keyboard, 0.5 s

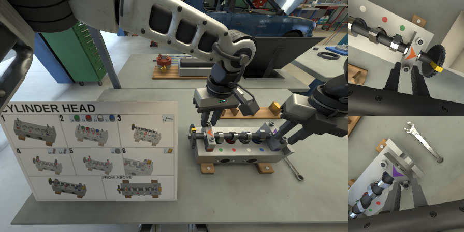R 321 286 183, 0 100 0, 85 0 -52, 22. L 112 287 240, 0 100 0, -98 0 -20, 22. Base. Head 0 47. Camera 433, 0 73 68, 100 0 0

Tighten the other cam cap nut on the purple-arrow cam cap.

R> q25 x22 L> r1 q25 x22
